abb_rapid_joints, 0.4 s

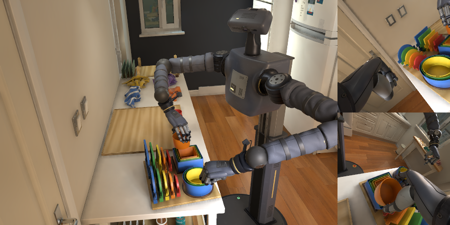R joints 84 36 -95 105 111 -57 -51, 420 -28 158, -1 0 -100, -35 94 0, 82, tips 16 -1 125, 21 96 126, 4 95 125, -13 91 122, -27 92 108. L joints 61 91 -81 114 114 -18 -32, 480 344 173, 23 -25 -94, -81 48 -33, 0, tips 21 -44 80, 17 -47 124, 6 -43 75, -10 -40 66, -22 -38 60. Torso joints 786. Base. Camera 894 1074 894, -32 -84 -45, -92 38 -5
T_ROB_R: MoveAbsJ [83.7,35.8,-95.1,104.8,111.3,-56.7,-51.1], vmax, fine, tool0;
T_ROB_R: g_MoveTo 81.9;
T_ROB_R: Set_thumb [15.5,-1.3,125.0];
T_ROB_R: Set_index [21.0,96.2,125.6];
T_ROB_R: Set_middle [4.1,95.1,125.5];
T_ROB_R: Set_ring [-12.6,90.9,121.6];
T_ROB_R: Set_little [-27.3,92.1,108.2];
T_ROB_L: MoveAbsJ [60.9,91.4,-81.4,114.1,114.5,-17.9,-31.5], vmax, fine, tool0;
T_ROB_L: g_MoveTo 0.0;
T_ROB_L: Set_thumb [21.3,-43.8,80.3];
T_ROB_L: Set_index [17.4,-46.7,124.1];
T_ROB_L: Set_middle [6.5,-43.4,74.8];
T_ROB_L: Set_ring [-9.7,-40.4,65.9];
T_ROB_L: Set_little [-22.5,-38.4,60.0];
Set_torso [786.5];
Set_base [0.0,0.0,0.0];

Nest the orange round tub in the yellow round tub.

T_ROB_R: MoveAbsJ [85.0,19.1,-96.3,94.7,109.4,-52.9,-43.6], vmax, fine, tool0;
T_ROB_R: g_MoveTo 66.9;
T_ROB_R: Set_thumb [15.8,8.9,126.0];
T_ROB_R: Set_index [20.7,90.0,126.3];
T_ROB_R: Set_middle [3.6,90.4,125.5];
T_ROB_R: Set_ring [-12.6,90.7,121.7];
T_ROB_R: Set_little [-27.5,92.7,107.7];
T_ROB_L: MoveAbsJ [61.0,91.4,-81.4,114.1,114.4,-17.9,-31.4], vmax, fine, tool0;
T_ROB_L: Set_thumb [21.2,-43.9,80.3];
T_ROB_L: Set_index [16.9,-48.2,124.6];
T_ROB_L: Set_middle [5.7,-43.4,75.4];
T_ROB_L: Set_ring [-9.7,-40.4,65.8];
T_ROB_L: Set_little [-22.4,-38.4,59.9];
